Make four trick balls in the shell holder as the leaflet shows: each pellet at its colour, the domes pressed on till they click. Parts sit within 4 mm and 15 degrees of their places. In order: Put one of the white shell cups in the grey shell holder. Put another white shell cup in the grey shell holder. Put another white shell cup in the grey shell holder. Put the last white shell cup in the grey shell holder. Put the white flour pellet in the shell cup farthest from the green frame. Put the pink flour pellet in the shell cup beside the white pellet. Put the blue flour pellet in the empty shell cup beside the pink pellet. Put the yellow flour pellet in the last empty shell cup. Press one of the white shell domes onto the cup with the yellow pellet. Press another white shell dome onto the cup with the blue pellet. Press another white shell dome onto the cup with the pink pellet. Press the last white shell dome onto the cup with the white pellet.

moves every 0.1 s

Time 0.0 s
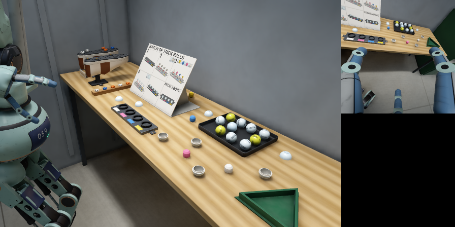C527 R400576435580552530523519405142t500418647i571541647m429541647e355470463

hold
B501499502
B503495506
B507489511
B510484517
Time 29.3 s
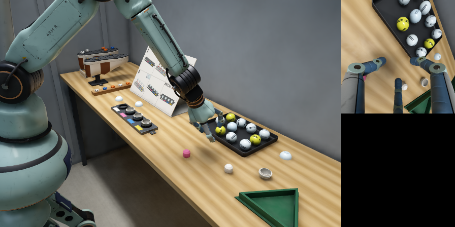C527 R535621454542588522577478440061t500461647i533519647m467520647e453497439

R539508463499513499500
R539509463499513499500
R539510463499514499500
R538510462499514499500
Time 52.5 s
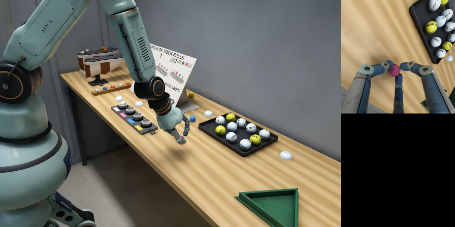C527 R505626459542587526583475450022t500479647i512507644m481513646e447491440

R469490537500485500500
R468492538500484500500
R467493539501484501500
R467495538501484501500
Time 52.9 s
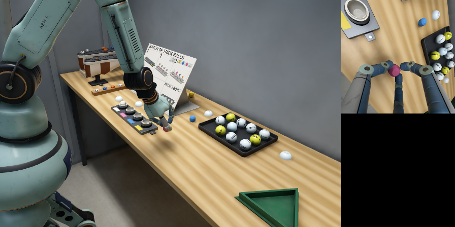C527 R491622475535587535592475470022t500479647i512507644m481513646e440487445

R467496538501484501500
R467497538501484500500
R466497538501484500500
R466497538500484501500
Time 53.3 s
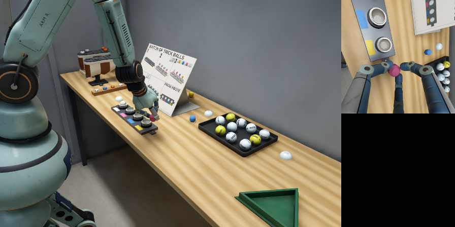C527 R476621492526587543596475492022t500479647i512507644m481513646e435484452

R467497537500484501500
R467498537501484501500
R466498538501484500500
R466498538500484500500
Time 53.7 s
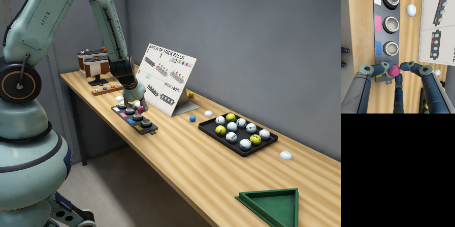C527 R464620506516587547596475512022t500479647i512507644m481513646e430483458

R466498537500485500500
R468499534500486500500
R473500529501488500500
R479500522501490501500m505491497
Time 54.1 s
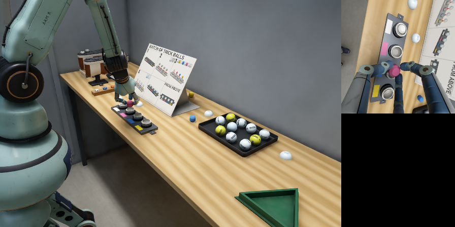C527 R449619522506587549591475533022t500479647i512507644m481513646e426484465

R488500512
hold
hold
hold
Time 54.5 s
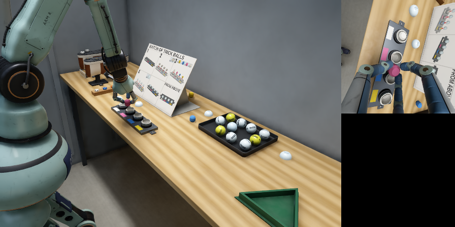C527 R447619524504587550590475535022t500479647i512507644m481512647e425484466

R501506512
R502513523
R502516524
R502516518
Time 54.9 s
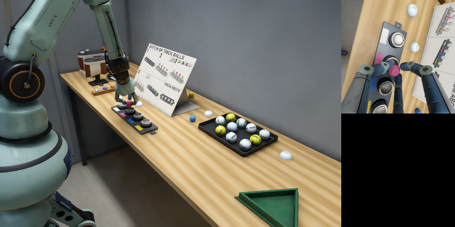C527 R447624531504587549590476536022t500479647i512507644m481512647e427488473

R501514510
R500512504
R501510501
R501507500t500505498m504494498
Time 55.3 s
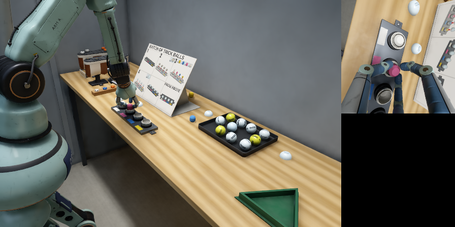C527 R448630534504587550590476536022t500479647i512507644m481512647e430493477

Rt500502499m501498499
Rt500499500i501501500m499500500
R500499500t500497500i503502500m497501500
R500499500t500495500i505503500m496502500
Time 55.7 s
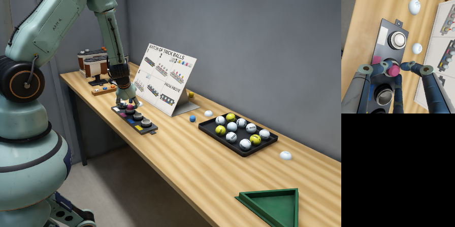C527 R448630534504587550590475535027t500476647i513508644m478513647e430494477

Rt500491500i511506502m492504500
Rt500494500i511506503m496502500
hold
R500498500i505503501
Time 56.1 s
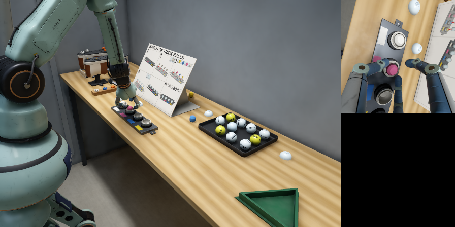C527 R448630534504587550590475535043t500470647i524514646m473516647e430493477

R500491500
R501483499500499499500
R508477497500497498500
R519476494500495497500
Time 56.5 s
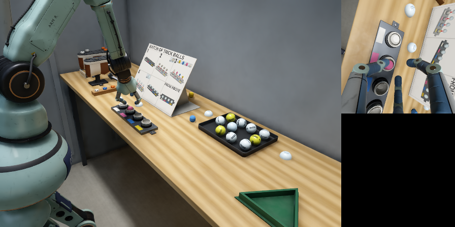C527 R450622533504586550589473538045t500470647i526515646m473516647e428489473

R534482491501492495500
R546490488501489494500
R551497487500487494500
R553500486499486495500
